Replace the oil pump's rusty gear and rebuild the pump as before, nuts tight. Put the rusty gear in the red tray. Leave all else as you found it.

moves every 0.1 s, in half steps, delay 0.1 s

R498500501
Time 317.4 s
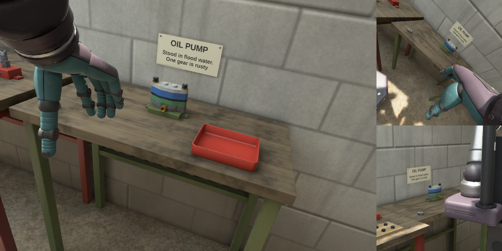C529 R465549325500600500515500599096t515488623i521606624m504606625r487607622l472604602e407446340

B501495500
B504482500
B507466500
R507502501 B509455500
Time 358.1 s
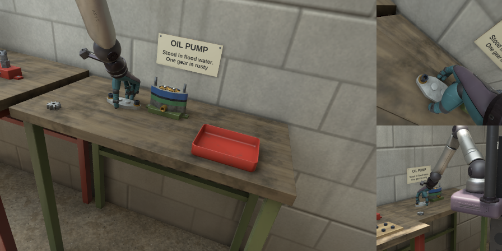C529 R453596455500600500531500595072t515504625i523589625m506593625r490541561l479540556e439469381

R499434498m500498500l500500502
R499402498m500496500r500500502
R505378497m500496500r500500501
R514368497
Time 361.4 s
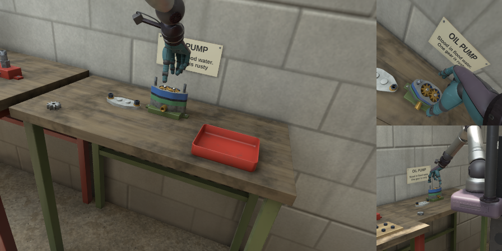C529 R493564450500600500525500597096t515491624i522601626m504602626r487563616l478548598e445463364

Rr501519498l499525495
Rr500509498l500509496
R497502499t500511502i500496500m500493500r500495499l501495503
R497516499i500491500m500488500r500489500
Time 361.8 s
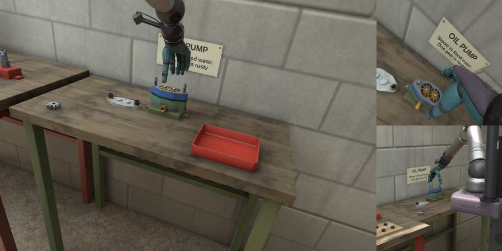C529 R493564450500600500525500597096t515488623i521601626m504606626r488605622l472600604e445463364

R497534499m500489500r500488500l500495503
R499552498t500505500i500496498m500496500r500495500l500497501
R499562498t500504500i500501499m500496500r500496500
R499558498t500501500i500502500m500500499r500498500
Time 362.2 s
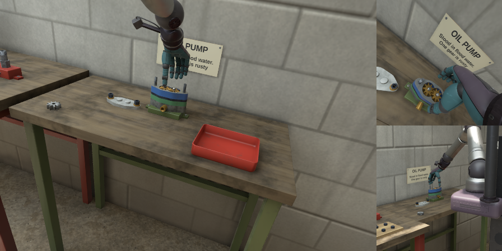C529 R493568450500600500525500597079t515499625i521592626m504595626r487594622l472594607e447465364

R498548497t500505500i500497500m500497499
R498530497t500500499i500501500m500500499
Rt500508500i500497500m500498500
Rt500499500i500501500l501499501
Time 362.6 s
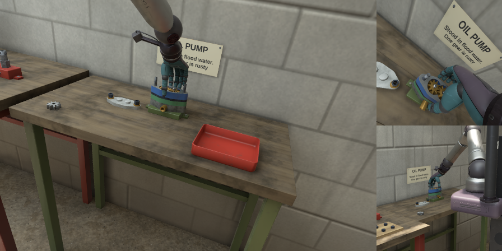C529 R493577450500600500525500597074t515503624i521591626m504593625r488592622l472593608e450470365

Ri500499500
hold
Rt500501500m500498501r500499500
Rt500504500i500496500m500495501r500495500l500492501
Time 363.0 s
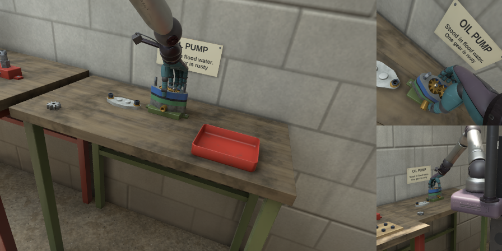C529 R493577450500600500525500597073t515503624i521591626m504592625r488592622l473592608e451470365

Rm500495500
Rt500504500m500495500r500495500l500494501
Rt500504500i500496500m500495500r500495500l500495500
Rt500504500m500495500r500495500l500495500
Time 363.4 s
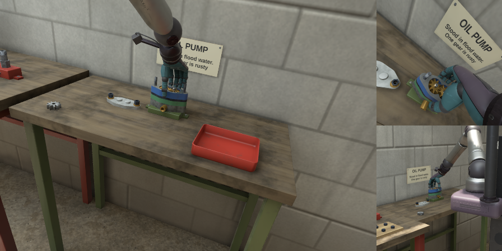C529 R493577450500600500525500597064t515507624i521587626m504586625r488586622l473584609e451470365

Rt500504500i500496500m500495500r500495500
Rt500504500i500496500m500495500r500495500l500496500
Rt500504500i500496500m500500499r500495500l500496500
Rt500499500i500500499m500501500r500495500l500496500
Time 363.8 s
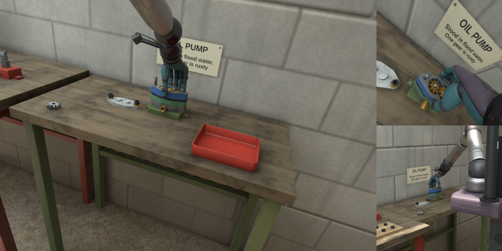C529 R493577450500600500525500597056t515511624i521583626m504582626r488580622l473578609e451470365

Rt501520497i500491499m500494499r500498500l500502500
Rt503538490i499481497m500488498r500495499
Rt505550482i499474495m500485496r500493499
Ri499474495
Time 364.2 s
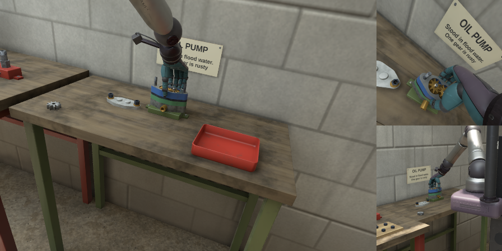C529 R493577450500600500525500597052t516514624i521582625m504581625r487579622l473579609e451470365

Rt504549481i500471494m500482496r501492499l500497500
hold
Rm501482496
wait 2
R497484499
R497470499
R497452499
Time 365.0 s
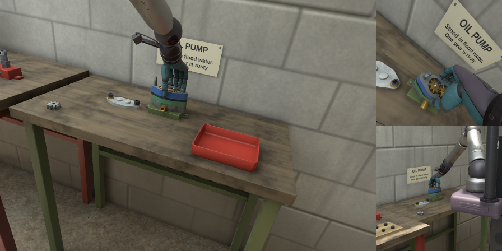C529 R493577450500600500525500597051t516515624i521582625m504581625r488579622l473576609e451470365

R499438498
R499428498
R497428499
R497430499
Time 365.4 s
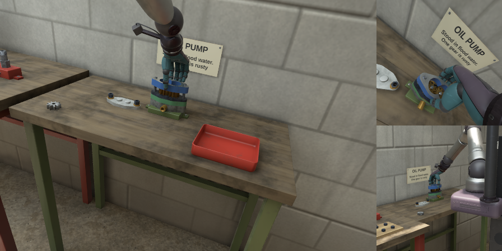C529 R493570450500600500525500597051t516515624i521582625m504581625r488579622l473576609e448466364

R496436500
R485448511
R467458523
R441472542
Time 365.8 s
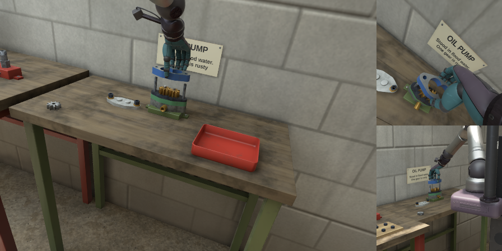C529 R493560450500600500526500597051t516515624i521582625m504581625r488579622l473576609e443461363

R419484559
R402492571
R396494576
R394494577
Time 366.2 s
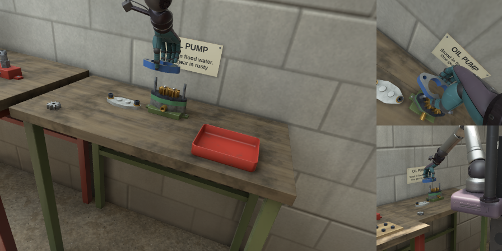C529 R482557459500600500525500597051t516515624i521582625m504581625r488579622l473576609e437458369

R396498576t502549481
R406518569
R420542558
R445570537
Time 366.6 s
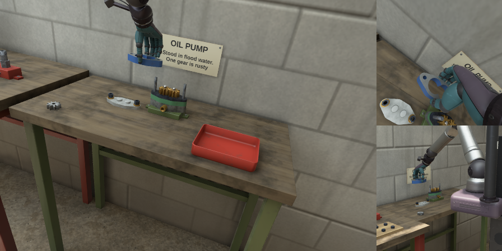C529 R466558471500600500525500597051t516515624i521581625m504581625r488579622l473576609e428457378

R470588519
R488600507
R496604500
R497602499
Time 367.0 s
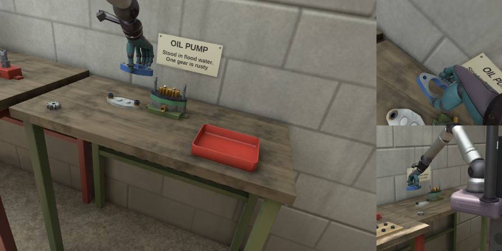C529 R460571477500600500526500597051t516515624i521581625m504581625r488579622l473576609e428463386

R499596498
R499580498
R499562498
R501544497
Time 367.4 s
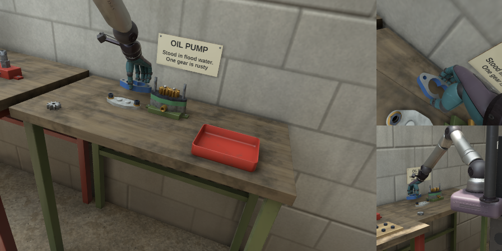C529 R459588477500600499525500597051t516515624i521581625m504581625r488579622l473576609e434473391

R499532498
R498518497
hold
hold
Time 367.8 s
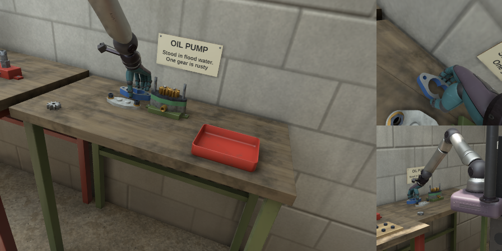C529 R459594477500600500525500597051t516515624i521581625m504581625r488579622l473576609e436477393

R499498498
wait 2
R499500498t500527494i500485498m500491498r500496499
Rt500499500i500499500m500499500r500499500
Rt500498500i500502500m500502500r500502500l500502500
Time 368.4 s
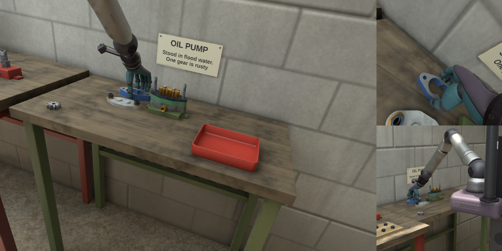C529 R459595477500600500526500597052t516514624i521582625m504581625r487579622l473576609e436478393

R498500497t500497500i500504500m500504500r500504500l500505500
Rt500489499i500510500m500510500r500510500l500512500
Rt500491499i500510500
Rt500496500i500504500m500503500r500503500
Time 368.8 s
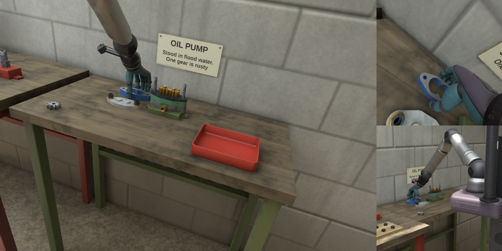C529 R459595477500600500526500597067t516506624i521589625m504588626r487586622l472585610e436478393

Rt499502500i500496500m500497500
Ri500494500
Rt500503500
hold
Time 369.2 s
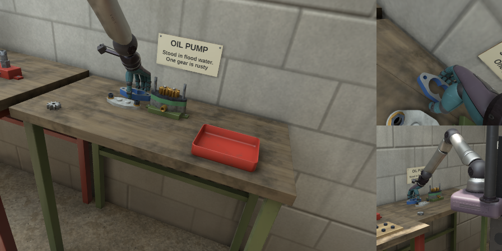C529 R459595477500600500525500597066t515506624i521587625m504587626r487587622l472588609e436478393

hold
R499486498
R499466498
R499436498
R499406498
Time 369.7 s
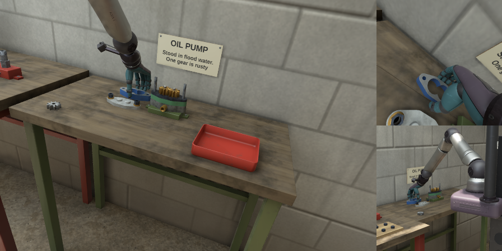C529 R459592477500600500525500597065t515507624i521587625m504587626r487587622l472588609e436477392

R501384497500498500500
R506372494500496500500
R520376482500490500500
R541390463500480500500
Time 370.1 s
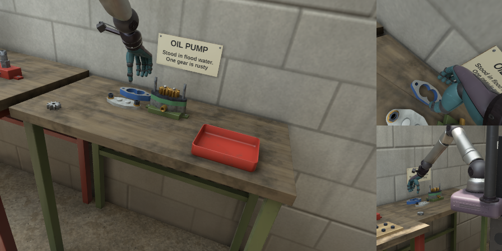C529 R460575476500600500524500597065t515507624i521587625m504587626r487587622l472588609e431467387

R565416443500470500500e556480416
R582448429500460500500e581506411
R591474421501456502500
R597490419501454502500
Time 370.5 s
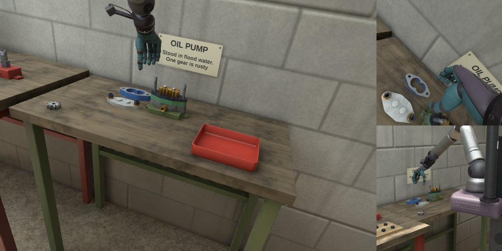C529 R470562468501600500508500600065t515507624i521587625m504587626r487587622l472588609e437462375

R597500419501454502500
R595512420500454500500
R578534434500462500500
R552560453500474500500
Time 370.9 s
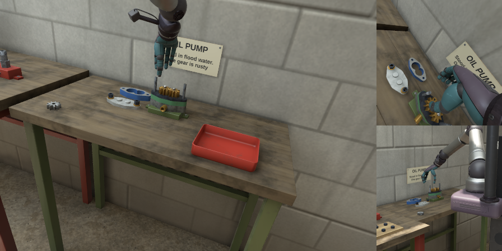C529 R485563455500600500483500598065t515507624i521587625m504587626r487587622l472588609e451469363

R525574475
R508570489
R502552495
hold
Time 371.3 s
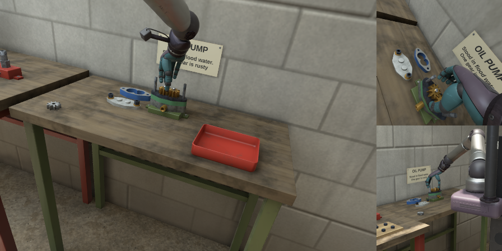C529 R490573451500600500474500597065t515507624i521587625m504587626r487587622l472588609e458478360

R499512498
hold
hold
hold
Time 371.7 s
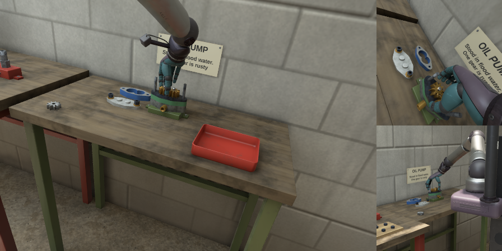C529 R490576451500600500474500597065t515507624i521587625m504587626r487587622l472588609e459480361

Rt500506500i500495500m500495499r500495500l500496500
hold
Rt500506500i500495500m500495500r500495500l500496500
Rt500505500i500495500m500495500r500495500l500496500
Ri500495500m500495500r500495500l500496500
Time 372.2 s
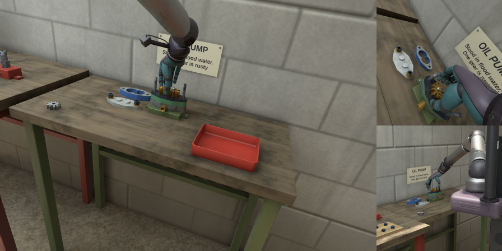C529 R490576451500600500474500597054t515513624i521582625m504582625r487582622l473584609e459480361

Rt500504500i500495500m500495500r500495500l500496500
Rt500503500i500495500m500495500r500495500l500496500
Rt500504500i500495500m500496500r500495500l500496500
Ri500495500m500495500r500495500l500496500
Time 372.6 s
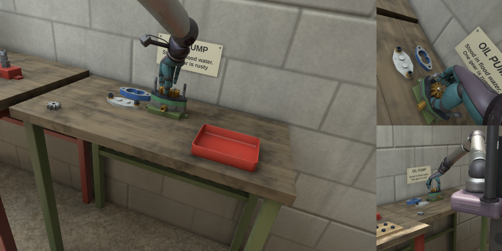C529 R490576451500600500474500597044t515517624i521576625m504576625r488576622l473579609e459480361

Rt500504500i500495500m500496500r500494500l500496500
Ri500495500m500496500r500494500l500496500
Rt500504500i500495500m500496500r500494500l500496500
Rt500504500i500495500m500496500r500494500l500496500
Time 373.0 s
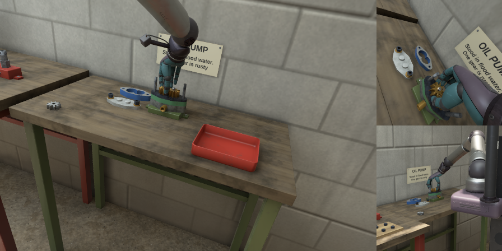C529 R490576451500600500474500597034t515521624i521570625m504571625r488569622l472574609e459480361

Ri500499500m500496500r500494500l500496500
Rt500499500m500498500r500494500l500495500
Rt500507499i500495499r500499500l500494500
Rt501515497i499490498m500497499
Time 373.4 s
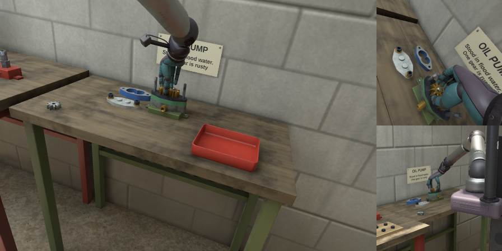C529 R490576451500600500474500597030t515523624i521568626m504568625r488562622l472569610e459480361

hold
Rt501515496i500490497m500495498r500499500l500498500
Ri500489497m500494498r500498500l500498500
hold
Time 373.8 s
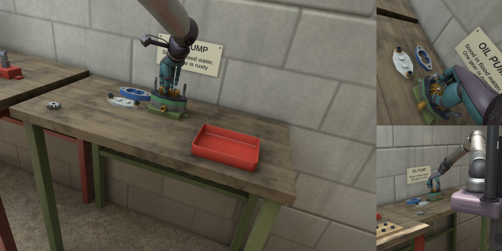C529 R490576451500600500474500597027t515526624i521567626m504567625r488562622l472564610e459480361

Rt501514497
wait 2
R499480498
R499460498
R499436498t501515496i500489497
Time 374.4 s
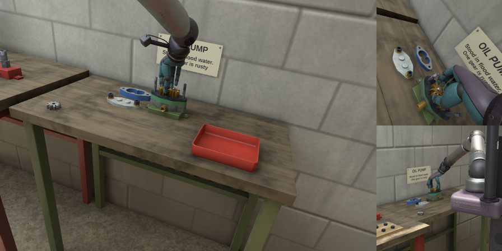C529 R490576451500600500474500597026t515526624i521567626m504567625r488560622l472562609e459480361

R494424494t501514496
R485426477t502515496
R474438453t501514496
R456460421t502516496
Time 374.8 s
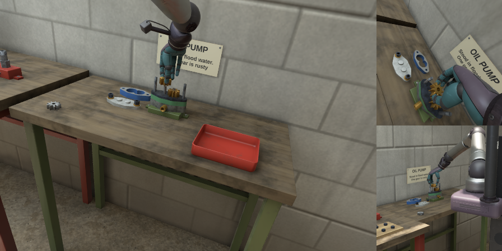C529 R489566450500600500474500597026t515526624i521566626m504567625r488560622l472562609e456474359

R443480399t502518495i499488497m500494498
R438508388t502520494i499487496m500493498
R439532392t502521494
R451564417
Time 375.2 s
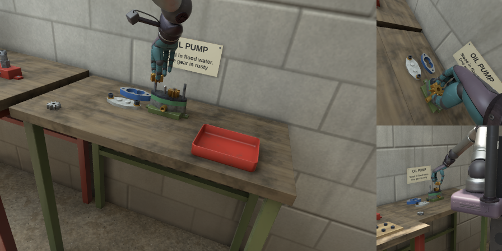C529 R482562436500600500475500597026t515526624i521566626m504567625r488560622l472562609e451464347

R467588445
R482606471
R492610486
R495604496
